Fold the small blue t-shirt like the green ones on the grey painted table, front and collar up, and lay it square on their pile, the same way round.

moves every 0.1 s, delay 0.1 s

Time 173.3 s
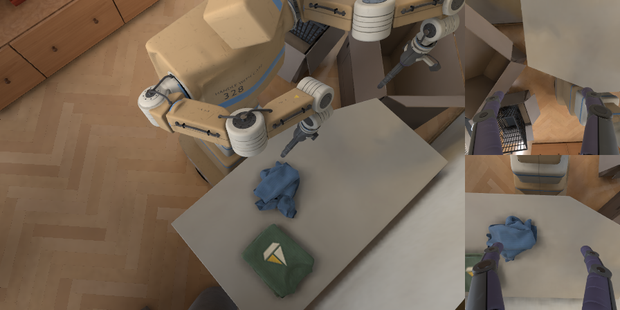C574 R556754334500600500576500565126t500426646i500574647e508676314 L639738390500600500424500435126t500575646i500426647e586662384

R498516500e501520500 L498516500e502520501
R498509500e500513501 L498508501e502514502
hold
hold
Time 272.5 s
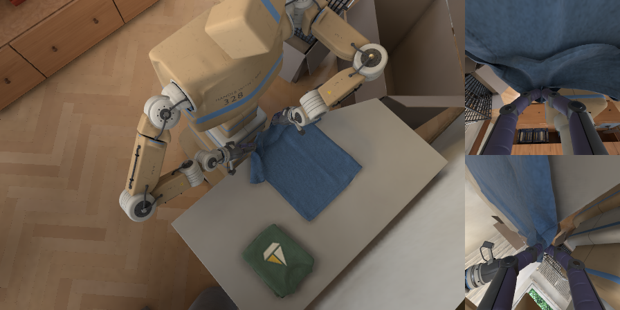C574 R518792344573554542433568528000t500494648i500509648e424738281 L545793375471589535424501435000t500507647i500491648e603705381

R496501499491489490500 L499500504501500501500
R496501500491489490500 L499501505
R496502499491489490500 L499501505501500501500
R496503499491489490500 L498501504
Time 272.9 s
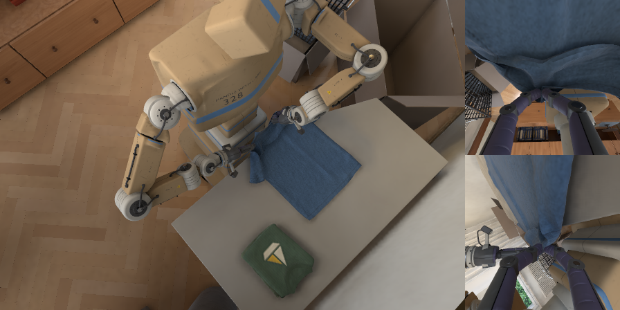C574 R516793343573550547440580508000t500495647i500508648e421737282 L544794376470588536424501435000t500507647i500491648e603706381

R496503499491489490500 L498502504
R496503499491489489500 L499503504501500500500
R495503499491489490500 L499503505501500501500
R495504499491489490500 L499502505
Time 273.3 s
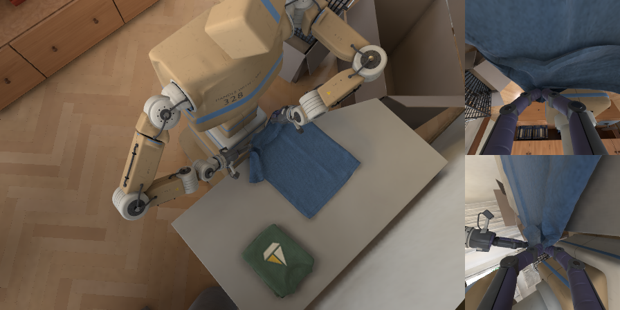C574 R515795342572546552453588488000t500495647i500508648e420737282 L543795377469588537424501435000t500507647i500491648e603708381

R496504499490489490500 L499502505
R496504499491489490500 L499503504501500500500
R496503499492491492500 L499503504
R497502500495494494500 L500502504501500501500
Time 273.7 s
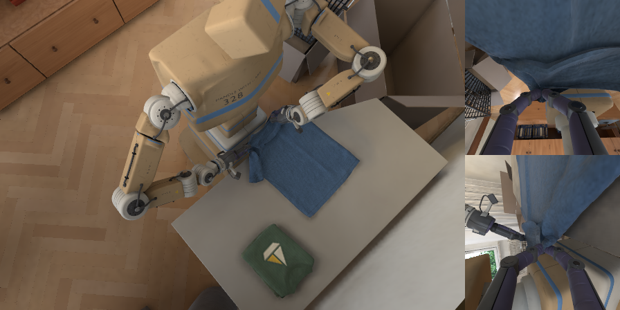C574 R513797342570543557469590470000t500495647i500508648e420737282 L543796379468587538424501435000t500507647i500491648e603709381

R499501500497497497500
hold
hold
hold
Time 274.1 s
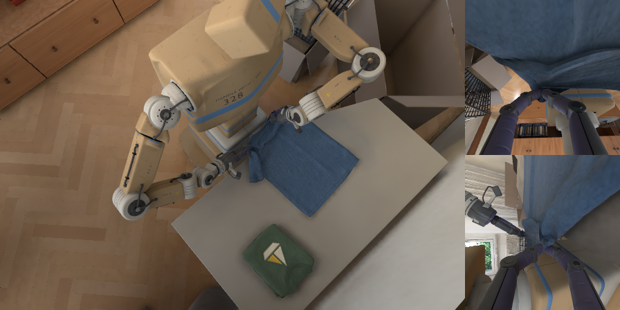C574 R512797342569543558474590465000t500495647i500508648e420737282 L543797379467586538424500435000t500507647i500491648e604710382

hold
R500495499502502503500 L501494500499500499500
R501491497504505505500e500493497 L503489498498499498500
R503487496506508508500 L505484496496498498500
R504484495509510511500 L507480495495497497500
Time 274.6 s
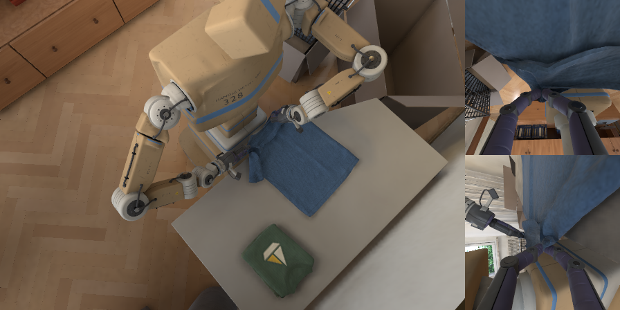C574 R513795341570544557467590471000t500495647i500508648e420735281 L543793378468588535425499434000t500507647i500491648e605707383

R505481494510511512500 L507477494495497497500
R505480493510511512500 L507476493495497497500
R505480493510511512500 L507476493494496497500
R506479493510512513500 L507475492494496497500
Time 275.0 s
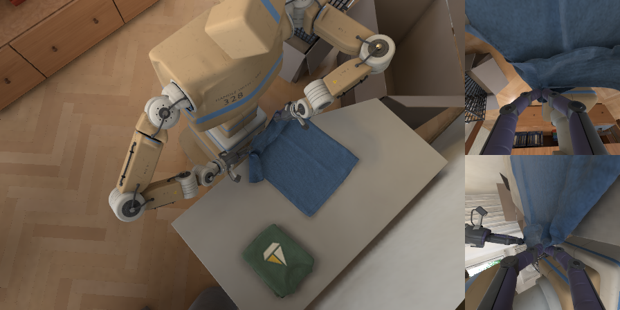C574 R515788338571547553449586491000t500495647i500508648e419731280 L546784374471592526429497430000t500507647i500491648e607699386

R506478493510512512500 L508475492495497497500e503477509
R506478492510511512500 L508475492495497497500e501477509
R506478492510511512500 L507475491494497497500
R506478492509511512500 L507475492495496497500
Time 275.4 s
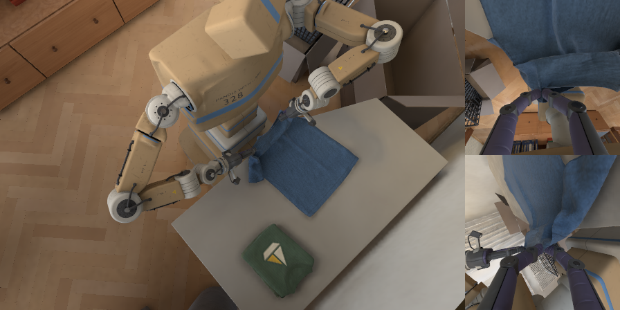C574 R517780335571551549437577510000t500495647i500508648e419727279 L549775370473595518432494427000t500507647i500491648e608691389

R506477492509511511500 L508474492495496497500
R507475492510511511500 L509473491494497497500
R508475492510510511500 L508473490494496498500
R508474491509509510500 L509471489494496500500
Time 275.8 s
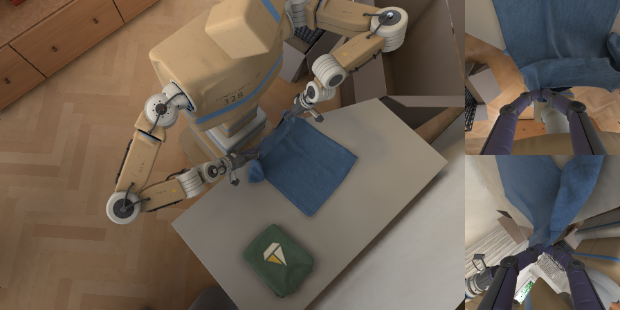C574 R520771331570555545429564531000t500495647i500508648e421721277 L552765365476597508435491425000t500507647i500491648e609684394

R508473490508508508500 L510470489493495501500
R509471490508508507500 L511469489493495501500
R510471490508507507500 L511470489493495501500
R510470489508507507500e507480497 L511469488493495502500
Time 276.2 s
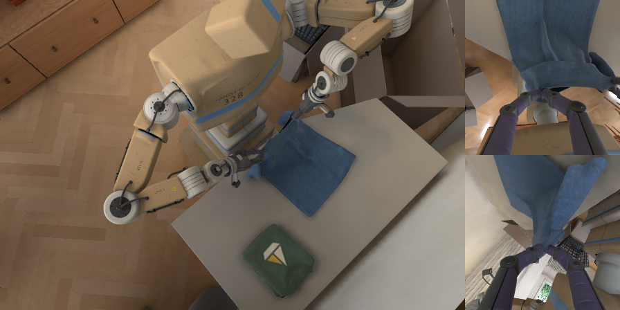C574 R524758325569558544427549548000t500495647i500508648e425712275 L557751359474597496442481421000t500507647i500491648e611676403

R510471489507507507500e507479498 L511469488494496502500
R510471489507507506500 L511469489494496501500
R510470489507507506500 L511469489493495501500
R509470489507507506500 L511469489493495501500
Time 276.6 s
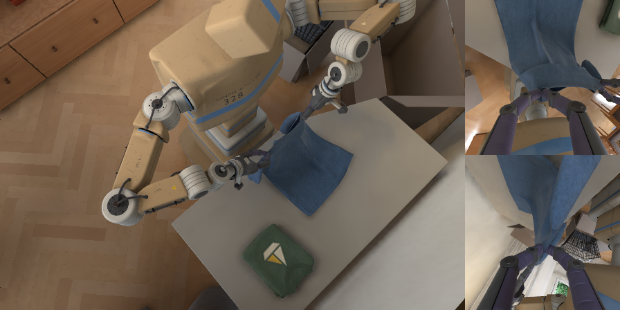C574 R528747320568559544429537560000t500495647i500508648e427704274 L561739353473595485448472420000t500507647i500491648e612672409

R510470490507507506500 L511469489493495501500
R510470490507507506500 L510469489493495502500e497490513
R509469490507507507500 L510468490493495502500
R508469490508507507500 L510468490493495502500
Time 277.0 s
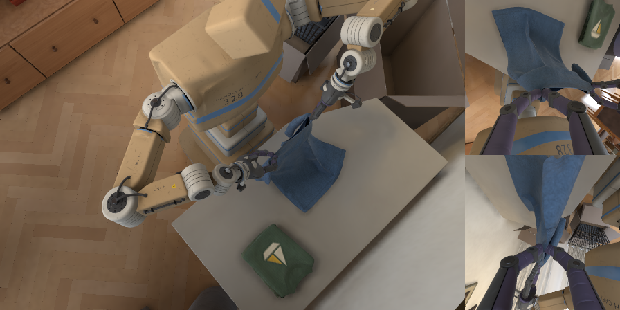C574 R532735315567561543433523570000t500495647i500508648e431698274 L566726347471592474454463419000t500507647i500491648e611668415

R508469491506506504500 L510468491493496502500
R508468491504505502500 L509468491493496503500
R508469492503504501500 L508468491494496504500
R508468492503503500500e506484503 L508467491494496505500
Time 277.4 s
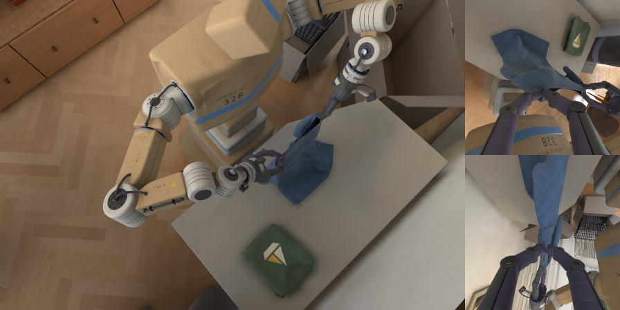C574 R536722311567560543438515577000t500495647i500508648e434693274 L569713342469588464461454420000t500507647i500491648e610665418

R507469492502503500500e506484503 L509467491494497505500
R506469492502503500500 L508468492494497504500
R506468493502504500500 L508467492493496504500
R506468493502503500500 L507468492493496505500
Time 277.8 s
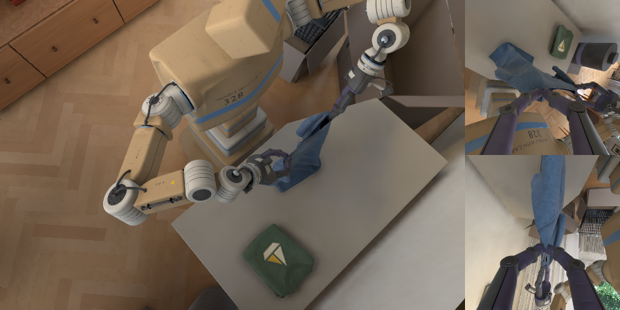C574 R538709307569559542441512580000t500495647i500508648e436687275 L573699338465582455468445423000t500507647i500492648e608662420

R507467493503503500500 L508466493493496506500
R506468494503504500500 L507468494493496505500
R504473496502503499500 L505474495495497504500
R502480498501502500500 L503480497496498503500
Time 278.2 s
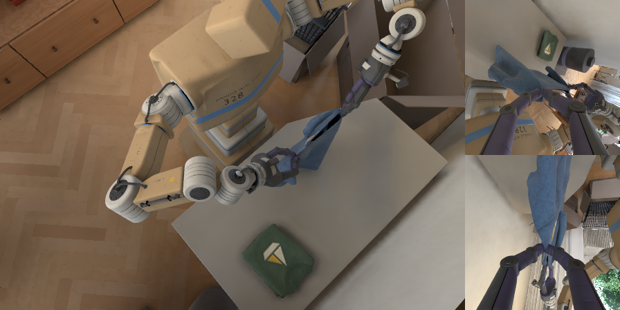C574 R541697304571557541445509583000t500495647i500508648e439681277 L575687334461575446477436427000t500507647i500492648e607661422

R501489499501501500500 L502488499
hold
L499499501
hold
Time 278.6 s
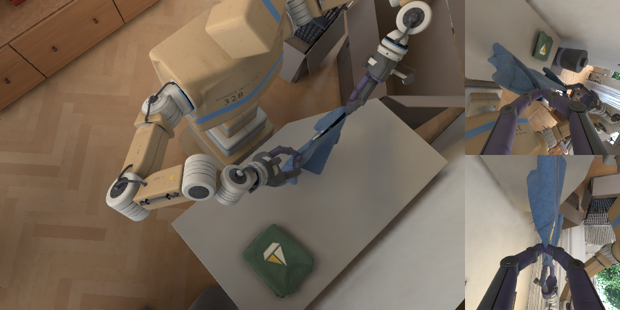C574 R542694304572556541445508583000t500495647i500508648e440680277 L576684334461574445478434428000t500507647i500492648e607660422

hold
hold
hold
hold
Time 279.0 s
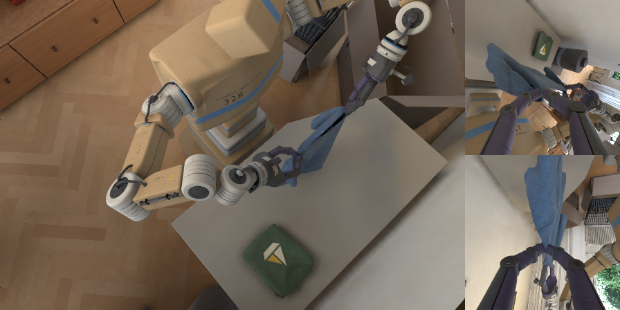C574 R541694304572556541445509583000t500495647i500508648e440680277 L576684334461574445478434428000t500507647i500492648e607660422

hold
hold
hold
hold
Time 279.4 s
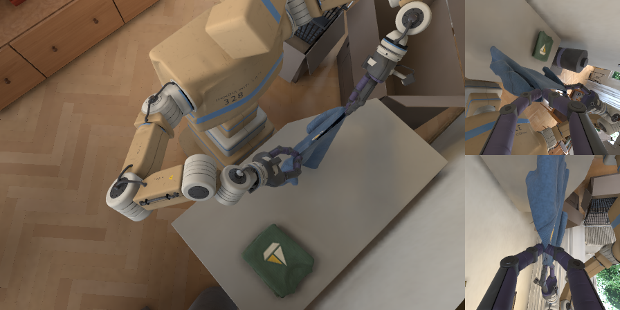C574 R541694304572556541445509583000t500495647i500508648e440680277 L576684334461574445478434428000t500507647i500492648e607660422

hold
hold
hold
hold
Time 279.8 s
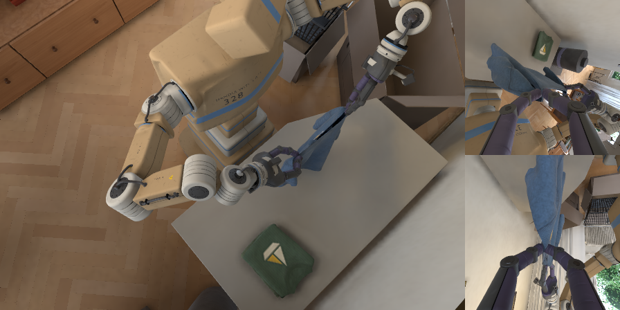C574 R541694304572556541445509583000t500495647i500508648e440680277 L576684334461574445478434428000t500507647i500492648e607660422

hold
hold
hold
hold
